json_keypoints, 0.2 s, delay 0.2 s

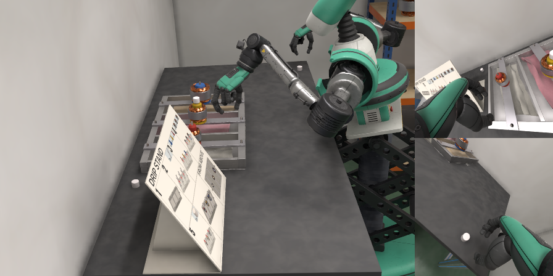R 323 -531 81, 2 -1 -100, 92 38 1, 42, tips 15 18 124, 23 75 126, 6 75 125, -10 40 66, -21 39 60. L 436 372 189, 1 0 -100, -79 -61 0, 39, tips 15 -20 124, 24 -74 126, 6 -74 125, -10 -40 66, -21 -39 59. Base. Camera 20 1769 845, 30 -84 -46, -95 -30 -7
{"right": {"points": [321.3, -529.5, 201.0, 294.9, -542.9, 80.7, 351.9, -519.4, 81.4], "thumb": [15.2, 18.4, 124.1], "index": [23.5, 74.8, 125.6], "middle": [6.2, 75.2, 125.2], "ring": [-9.7, 40.2, 66.1], "little": [-21.5, 39.2, 59.8]}, "left": {"points": [435.1, 372.6, 309.3, 412.3, 354.3, 189.2, 459.5, 390.4, 189.4], "thumb": [14.9, -19.7, 124.2], "index": [23.5, -74.2, 125.7], "middle": [6.0, -74.0, 125.4], "ring": [-10.1, -40.3, 65.8], "little": [-21.1, -38.8, 59.4]}, "base": [0.0, 0.0, 0.000]}

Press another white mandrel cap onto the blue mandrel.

{"right": {"points": [328.5, -508.3, 181.2, 304.4, -524.8, 61.0, 355.0, -492.9, 61.4], "thumb": [15.4, 18.7, 124.3], "index": [23.5, 74.6, 125.6], "middle": [6.3, 74.6, 125.2], "ring": [-10.3, 40.2, 66.0], "little": [-20.8, 39.2, 59.7]}, "left": {"points": [435.0, 372.3, 309.5, 412.1, 353.9, 189.4, 459.5, 390.2, 189.6], "thumb": [15.1, -20.1, 124.2], "index": [23.5, -73.3, 125.7], "middle": [5.9, -74.1, 125.4], "ring": [-10.2, -40.3, 65.9], "little": [-21.6, -38.6, 59.6]}}
